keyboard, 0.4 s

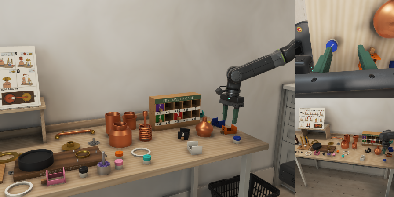R 400 393 1219, -5 100 -3, -52 -1 86, 51. Base. Camera 506, 0 23 97, 100 0 0

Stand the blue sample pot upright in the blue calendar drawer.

> d30 f36 s22 i2 q11 l2
